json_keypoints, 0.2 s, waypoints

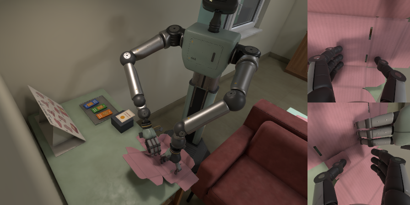R 618 -23 853, 36 54 -76, 34 68 65, 62, tips 0 -41 145, 23 39 147, 0 39 147, -23 39 147. L 609 100 802, 5 -3 -100, 32 95 -1, 80, tips 0 50 145, 23 -48 147, 0 -48 147, -23 -48 147. Base. Camera 1218 288 1824, -66 -37 -65, -53 84 7
{"right": {"points": [574.5, -88.5, 944.2, 604.3, -51.2, 826.7, 632.1, 4.5, 880.0], "thumb": [0.0, -40.9, 144.8], "index": [23.0, 38.7, 146.6], "middle": [0.0, 38.8, 146.6], "ring": [-23.0, 38.8, 146.8]}, "left": {"points": [602.5, 103.1, 921.4, 624.7, 146.9, 801.0, 592.4, 52.4, 802.1], "thumb": [0.0, 49.8, 144.9], "index": [23.0, -48.1, 146.9], "middle": [0.0, -47.8, 146.9], "ring": [-23.0, -47.8, 146.9]}, "base": [0.0, 0.0, 0.000]}

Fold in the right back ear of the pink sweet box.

{"right": {"points": [577.2, -87.1, 941.2, 607.4, -49.8, 824.0, 635.3, 5.0, 876.7], "thumb": [0.0, -40.5, 144.7], "index": [23.0, 39.4, 146.6], "middle": [0.0, 38.6, 146.6], "ring": [-23.0, 39.0, 146.3]}, "left": {"points": [597.8, 102.0, 911.0, 621.9, 149.1, 792.3, 589.7, 54.7, 790.2], "thumb": [0.0, 49.3, 144.9], "index": [23.0, -47.2, 148.3], "middle": [0.0, -48.1, 146.9], "ring": [-23.0, -48.1, 146.9]}, "base": [-0.1, -0.1, 0.000]}
